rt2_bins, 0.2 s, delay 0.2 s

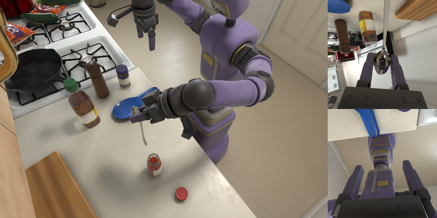R 385 -58 240, 0 0 -100, 0 -100 0, 68. L 543 180 225, 58 -52 -63, 79 54 29, 28. Camera 637 454 661, -30 -48 -82, -85 53 0

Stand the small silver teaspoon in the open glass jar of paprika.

0 128 128 128 128 128 128 0 129 145 130 108 129 149 254
